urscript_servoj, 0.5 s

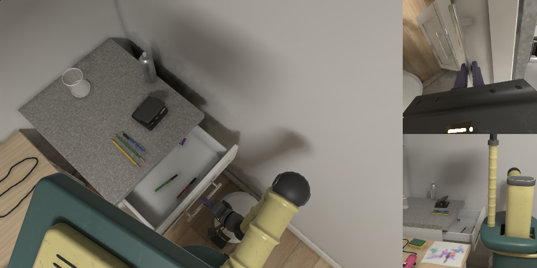R joints -7 71 6 138 118 61 -125, 313 247 35, -1 84 -54, 0 54 84, 12. Torso joints 664. Camera 144 115 1274, 28 25 -93, 67 -74 0
servoj([-0.1137, 1.2449, 0.1109, 2.4106, 2.0602, 1.0594, -2.1749])
rq_move(228)
set_torso([0.664])

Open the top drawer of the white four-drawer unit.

servoj([0.0931, 1.2454, -0.0695, 2.4230, 1.7530, 1.0796, -2.1761])
rq_move(255)
